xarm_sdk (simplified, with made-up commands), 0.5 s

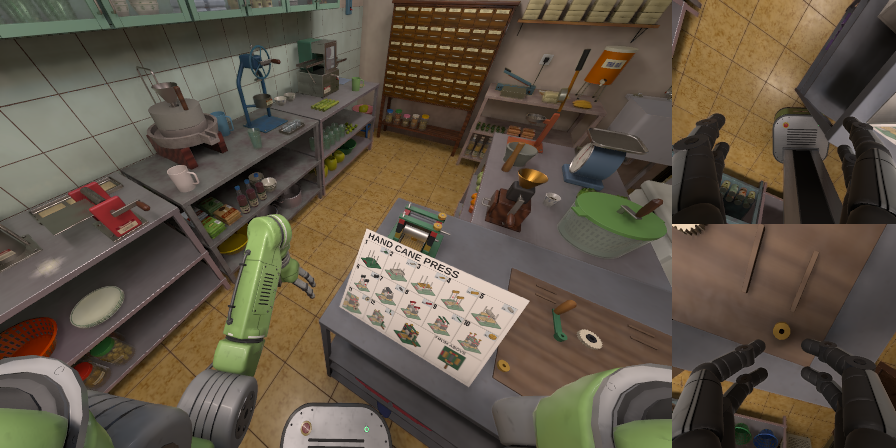R 22 -780 76, 1 1 -100, -19 -98 -1, 39, tips 19 -28 147, 18 27 146, -18 28 147, -18 -28 146. L 434 148 88, 0 0 -100, 0 -100 0, 126, tips 18 74 147, 18 -74 147, -18 -74 147, -18 74 147. Base. Camera 112 -2 708, 69 1 -72, 1 -100 0
right.set_servo_cartesian([22.3, -780.1, 76.1, -179.6, -0.3, -10.9])
right.set_gripper_position(264)
right.move_thumb(18.5, -27.8, 146.5)
right.move_index(18.4, 27.3, 146.1)
right.move_middle(-18.4, 27.7, 146.6)
right.move_ring(-18.4, -27.9, 146.5)
left.set_servo_cartesian([434.2, 148.0, 88.2, -180.0, 0.1, 0.0])
left.set_gripper_position(850)
left.move_thumb(18.4, 74.0, 146.6)
left.move_index(18.4, -74.1, 146.5)
left.move_middle(-18.4, -74.1, 146.5)
left.move_ring(-18.4, 74.1, 146.5)
base.move(0.0, 0.0, 0.0)

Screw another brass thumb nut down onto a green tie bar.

right.set_servo_cartesian([26.0, -778.3, 53.2, -180.2, 0.1, -11.4])
right.move_thumb(18.5, -27.8, 146.6)
right.move_index(18.4, 27.4, 146.1)
right.move_middle(-18.4, 27.7, 146.5)
right.move_ring(-18.4, -27.9, 146.4)
left.set_servo_cartesian([434.1, 147.6, 88.3, -180.0, 0.1, 0.0])
base.move(0.1, 0.0, 0.0)
